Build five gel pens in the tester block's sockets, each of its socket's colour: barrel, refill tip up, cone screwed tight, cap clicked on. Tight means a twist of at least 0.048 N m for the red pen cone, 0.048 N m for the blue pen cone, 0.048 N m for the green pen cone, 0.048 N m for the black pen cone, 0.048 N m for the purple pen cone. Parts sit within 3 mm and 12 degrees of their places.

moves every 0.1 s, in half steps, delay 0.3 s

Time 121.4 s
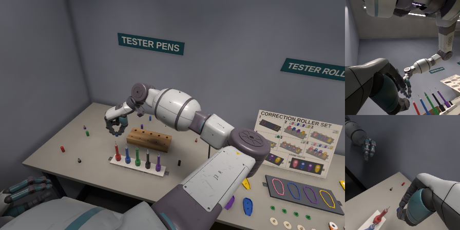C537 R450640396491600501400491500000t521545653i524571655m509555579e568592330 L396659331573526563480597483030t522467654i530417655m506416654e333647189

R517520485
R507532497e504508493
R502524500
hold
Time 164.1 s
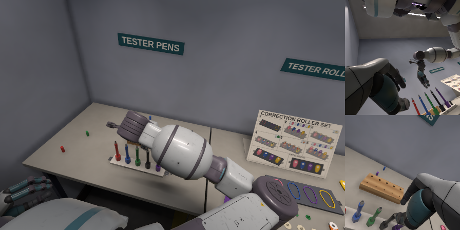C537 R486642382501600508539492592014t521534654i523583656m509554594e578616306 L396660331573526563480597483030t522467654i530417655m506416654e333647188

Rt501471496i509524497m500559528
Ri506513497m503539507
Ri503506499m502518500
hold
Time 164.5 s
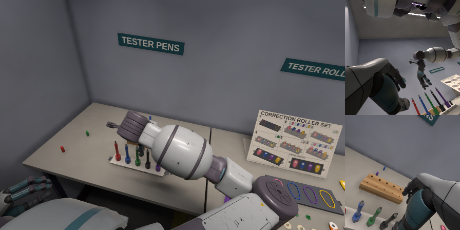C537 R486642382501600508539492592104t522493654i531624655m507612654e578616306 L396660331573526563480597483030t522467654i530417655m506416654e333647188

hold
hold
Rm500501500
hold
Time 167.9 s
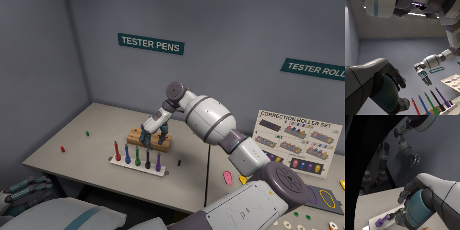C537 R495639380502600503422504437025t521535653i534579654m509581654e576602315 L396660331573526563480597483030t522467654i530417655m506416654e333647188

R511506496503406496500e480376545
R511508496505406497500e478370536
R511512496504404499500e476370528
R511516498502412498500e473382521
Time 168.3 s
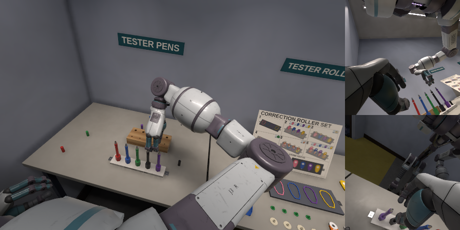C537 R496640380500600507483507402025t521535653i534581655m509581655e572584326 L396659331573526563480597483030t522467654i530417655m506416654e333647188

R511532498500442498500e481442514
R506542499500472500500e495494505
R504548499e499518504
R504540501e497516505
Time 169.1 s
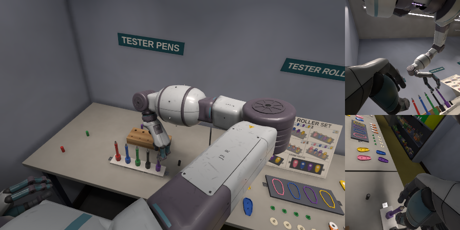C537 R499653379494599508553510416025t521535653i534581655m509581655e567566332 L396660331573526563480597483030t522467654i530417655m506416654e333647188

hold
hold
hold
R502500500
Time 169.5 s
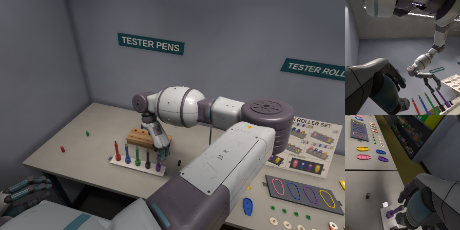C537 R499653379494599508553510416025t521535653i534581655m509581655e567565332 L396660331573526563480597483030t522467654i530417655m506416654e333647188

hold
hold
Rt500501500
R498500502t500504500i500496500m500496500
Rt500506500i500495500m500495500
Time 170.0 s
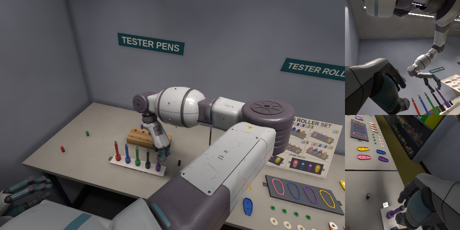C537 R499653379494599508553510416025t521535653i534581655m509581655e567566331 L396660331573526563480597483030t522467654i530417655m506416654e333647188

Ri500495500m500495500
Rt500505500i500495500m500495500
Rt500505500i500495500m500495500
Rt500505500i500494500m500495500
Rt500505500i500494500m500495500
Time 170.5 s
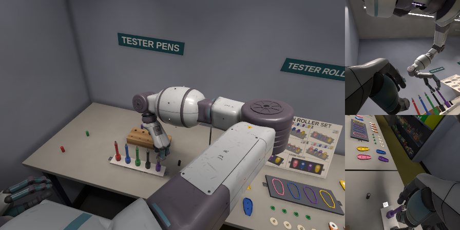C537 R499653379494599508553510416015t522541653i534576655m509576655e567566332 L396660331573526563480597483030t522467654i530417655m506416654e333647188

Rt499500500i500494500m500494500
R500502500500504500500t500504499i499498499m500498499
R500502500500524500500t501511496i499496498m500497497
R500502500500548500500t502518494i498495497m499495496
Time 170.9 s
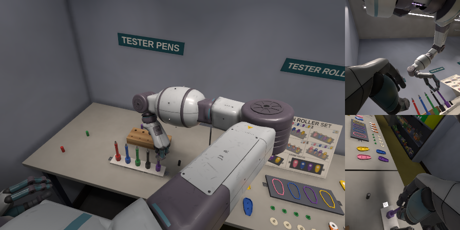C537 R499653379494599508553510416005t522545654i534570655m509570655e567566332 L396660331573526563480597483030t522467654i530417655m506416654e333647188

R502502500500578500500t502518494i498493497m499493496e516510483
R502500500500600500500t502516495i498492497m499492497
R502500500500610500500t502515495e535512458
R504502499500612500500
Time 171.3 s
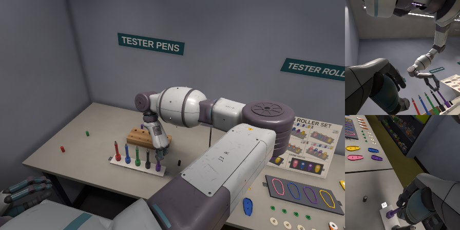C537 R499654379497599510529510405002t521547653i534569655m509570654e569567330 L396660331573526563480597483030t522467654i530417655m506416654e333647188

R502500498502614502500e551508431
R502502498502614502500
R502500498502612502500e550500418
R502500498502610502500
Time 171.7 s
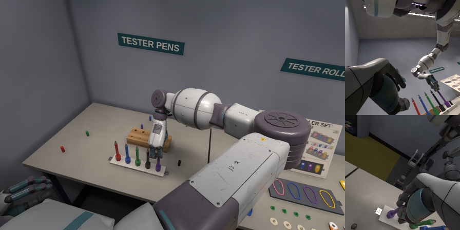C537 R500654379506599508450510414001t521548653i534569654m508569654e577570319 L396660331573526563480597483030t522467654i530417655m506416654e333647188

R502500498502604500500e542490417
R502500498504596501500
R500500500504586503500e526484436
R500500500504574503500
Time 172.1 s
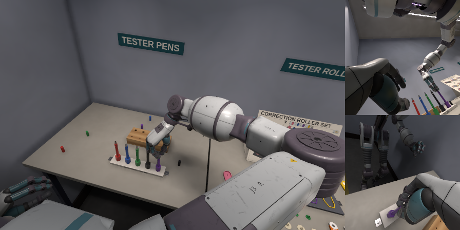C537 R500654379511599501403511480001t521548653i534569655m508569654e587569302 L396660331573526563480597483030t522467654i530417655m506416654e333647188

R500500500504568501500
R500502498502566500500e511484466
R498500498502564500500
R498500500502564500500e512520474
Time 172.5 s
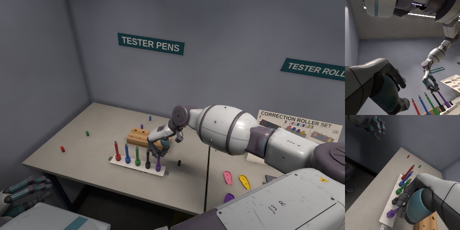C537 R500653378510599495409511541001t521548653i534569655m508569654e591565292 L396659331573526563480597483030t522467654i530417655m506416654e333647188

R498500500502564500500e510538480
R500500498502566498500
R500500500502568498500
R498500502502570498500
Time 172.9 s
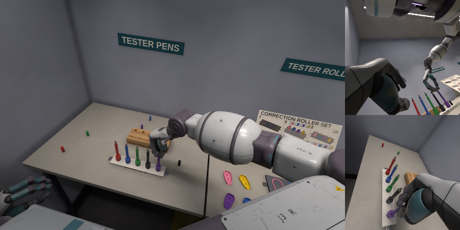C537 R500654378506599490440511579001t521548653i534569655m508569654e593568287 L396660331573526563480597483030t522467654i530417655m506416654e333647188

R498500502500574498500e491504533
R498500502500580498500
R498500500500588498500e474500568
R498500500500594498500
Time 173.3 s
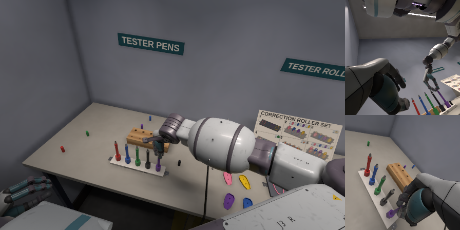C537 R499654378501599489487511599001t521548653i534569655m508569654e592570290 L396660331573526563480597483030t522467654i530417655m506416654e333647188

R496500501498598498500e456506593
R498500502498588498500
R498500502499570496500t502513496m500494497e461502571
R498502500499542496500t501506498i499496499m500497499
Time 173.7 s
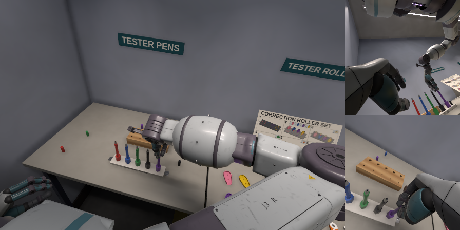C537 R499654378493599491552511585001t521548653i534569655m508569654e585572305 L396660331573526563480597483030t522467654i530417655m506416654e333647188

Rt500499500i500501500m500501500
hold
R500502498498500500500i500501500m500501500
Rt500500499i500501500m500501500
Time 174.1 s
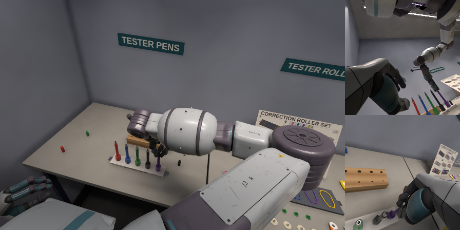C537 R499653378491599495583511555002t521547653i534570655m508569655e580572315 L396660331573526563480597483030t522467654i530417655m506416654e333647188

R500500500t500499500i500502500m500502500
Rt500494500i500506500m500506500
Rt500491500i500509499m500509499
Rt500493500i499509499m501509499
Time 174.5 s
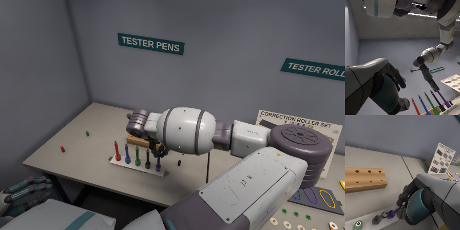C537 R499654378491599494583511554006t521545653i534572655m508571655e580572315 L396660331573526563480597483030t522467654i530417655m506416654e333647188

Ri500504500m501504500
R498500500i500500501m500500501
Rm500498501
Ri500498500
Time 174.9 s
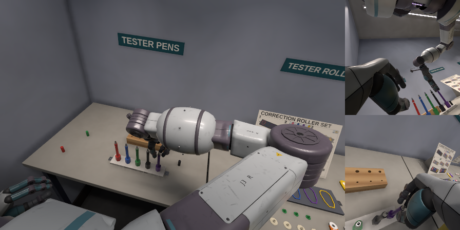C537 R499654378491599494583511554023t521538653i534581654m509581654e580572315 L396660331573526563480597483030t522467654i530417655m506416654e333647188

hold
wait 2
R500500500500494500500
R500498500500472500500
R502496498500448500500e526490454
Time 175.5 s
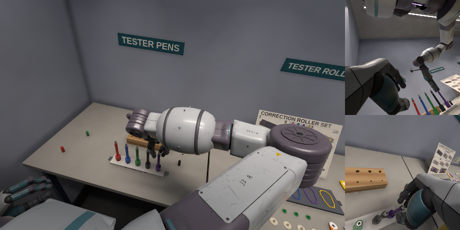C537 R498653378491599494583511554022t521537653i534579655m509579655e580572315 L396660331573526563480597483030t522467654i530417655m506416654e333647188

R503494496500422500500
R502492498500406502500e543488413
R504492499500404502500e539492412
R502492500502408502500e533494419
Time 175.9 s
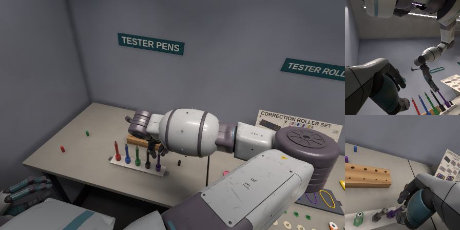C537 R498653378493599491565511575022t521537653i534579655m509579655e585571307 L396660331573526563480597483030t522467654i530417655m506416654e333647188

R502494500502414502500e524496434
R502496500501422504500
R504496501501426504500
R502496500500428502500e504482482
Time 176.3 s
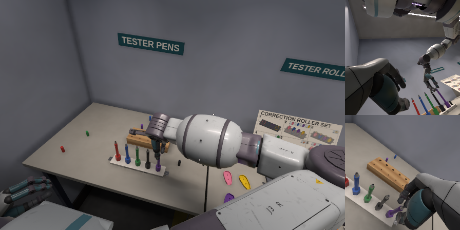C537 R499652377501599488501512599022t521537653i534579655m509579655e591569291 L396659331573526563480597483030t522467654i530417655m506416654e333647188

R502496502500430502500
R501496504500432502500e500486502
R502500500500434502500
R500498500500434502500e491494523
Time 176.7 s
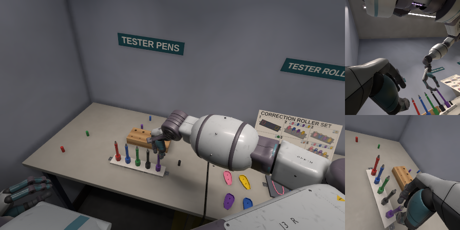C537 R500651377507599491448511585022t521537653i534579655m509579655e592566287 L396659331573526563480597483030t522467654i530417655m506416654e333647188

R500498502498432502500
R502498502498432502500e489504534
R500500502498426502500
R500500502498416500500
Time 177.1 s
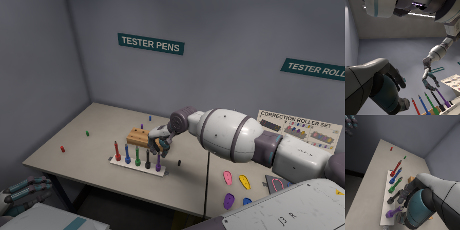C537 R500651378510599495413511549022t521537653i534579655m509579655e591566291 L396659331573526563480597483030t522467654i530417655m506416654e333647188

R498502502498408500500e472512568
R498502502498400500500
R498502502498392500500e456504585
R498506502498388500500e449498587
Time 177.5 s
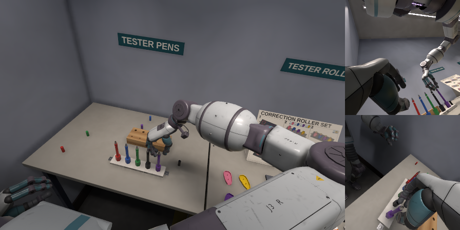C537 R500651378511599501401511492022t521537653i534579655m509579655e587569302 L396660331573526563480597483030t522467654i530417655m506416654e333647188

R498504502498386498500
R498504502498386498500e447494577
R498506502498386498500
R498506502499386496500e453488558
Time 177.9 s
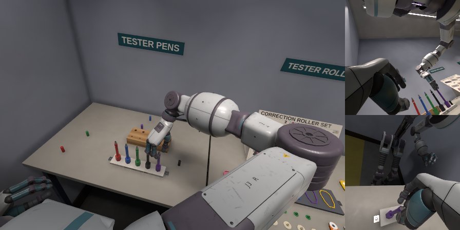C537 R500651379505599509438511423022t521537653i534579655m509579655e578570318 L396659331573526563480597483030t522467654i530417655m506416654e333647188

R498504502499392496500t500501501i500498500m500497500
R498504500499414496500t500504501i500495500m500494500e473486529
R500506498500440498500t500504500i500495500
R500500500500468498500t500506500i500494500m500494500
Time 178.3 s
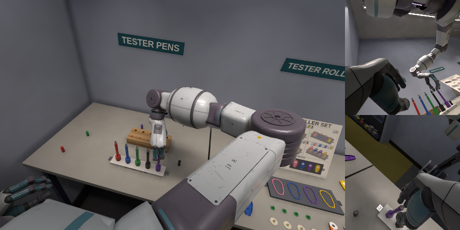C537 R499653379497599511518511402022t521537653i534579655m509579655e569568329 L396659331573526563480597483030t522467654i530417655m506416654e333647188

Rt500506500i500494500m500494500
R500500500t500505500i500494500m500494500
Rt500506500i500494500m500494500
Rt500503499i499498499m500498499
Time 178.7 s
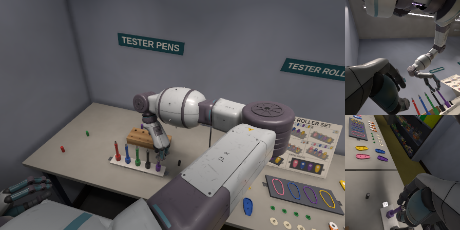C537 R499653379494599508553510416010t521542654i534573655m509572655e567567332 L396659331573526563480597483030t522467654i530417655m506416654e333647188

R500502500500504500500t501510496i499497498m500497497
R500502500500526500500t502516494i498494497m499494496
R500500500500552500500t502518494i498492497m499492496e508506491
R502502500500580500500t502515495
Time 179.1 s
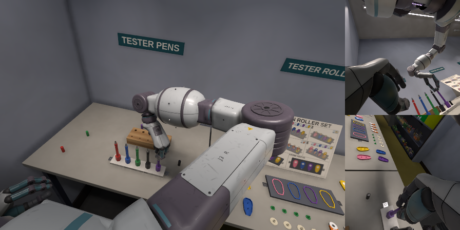C537 R499653379494599509552510415004t521544654i534569655m509568655e567567331 L396660331573526563480597483030t522467654i530417655m506416654e333647188

R502502500500602500500e529512467
R502502498500612500500i498491497
R504500501500614502500e545510442
R504502501502612502500
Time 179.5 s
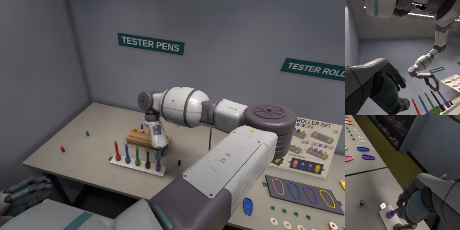C537 R499654379500599510508510401001t521547653i534569655m509568654e570569328 L396660331573526563480597483030t522467654i530417655m506416654e333647188

R502502498502612502500e551504423
R503502496502614502500
R502500498502612502500e546496416
R502500498502602502500
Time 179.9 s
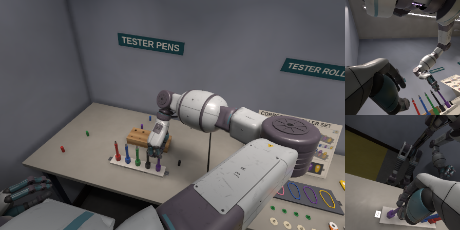C537 R500653379508599507431511428001t521547653i534569655m509568654e580570314 L396660331573526563480597483030t522467654i530417655m506416654e333647188

R502502498502594502500e531488429
R500502498504584501500
R500500498504574501500
R500500498504570503500e513486458
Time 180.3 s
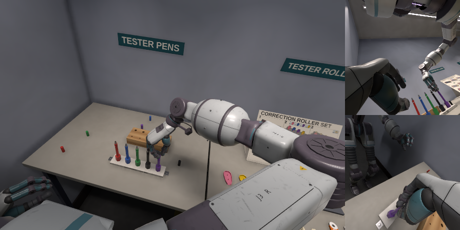C537 R500653378511599499401511500001t521547653i534569655m509568654e588568298 L396660331573526563480597483030t522467654i530417655m506416654e333647188

R500500500502568500500
R498500500502566500500
R498502500502564500500
R498500498502564500500
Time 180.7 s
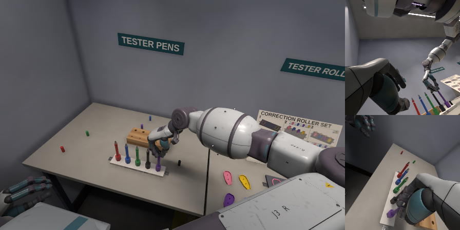C537 R500653378509599493416511554001t521547653i534569655m509568654e591565290 L396659331573526563480597483030t522467654i530417655m506416654e333647189

R500500498502566498500
R500500500502568498500t501514496
R498500500502570498500
R498500500502576498500
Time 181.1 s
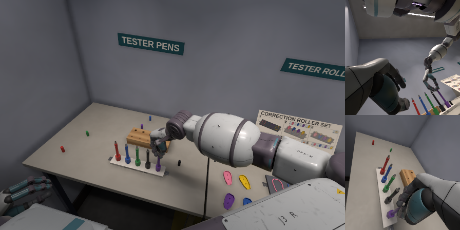C537 R500653378504599489452511587001t521547653i534569655m509568654e592566287 L396660331573526563480597483030t522467654i530417655m506416654e333647188

R498500502500584498500e480504555
R496500501500588498500
R498500502501594496500e459500590
R498500502501598496500
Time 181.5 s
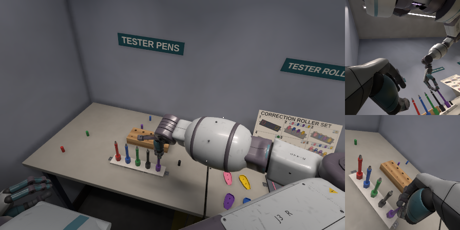C537 R499653377498599489506511599001t521547653i534569655m509568654e590569294 L396660331573526563480597483030t522467654i530417655m506416654e333647188

R498500502499584496500e456502585
R498500500499564496500t500511496i499493497m500494497
R498500500499536496500t500504499i499497499m500498499
R498500500498512498500t500499500i500501500m500501500
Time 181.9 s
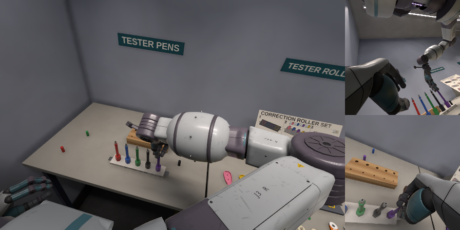C537 R499654378491599493569512572001t521547653i534569655m509568654e582569311 L396660331573526563480597483030t522467654i530417655m506416654e333647188

hold
Ri500501500
Rt501500500m500500499
Rt500498500i499502500m500502500
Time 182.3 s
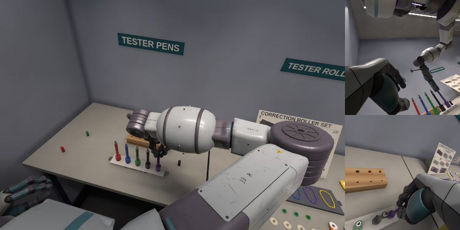C537 R499653378491599494583511554004t521545653i534570655m509570655e580570315 L396660331573526563480597483030t522467654i530417655m506416654e333647188

Rt500493500i499506500m500507500
Rt500490499i500510499m500511499
Rt501493500i500507500m500508500
Rt501497500i500503500m500503500
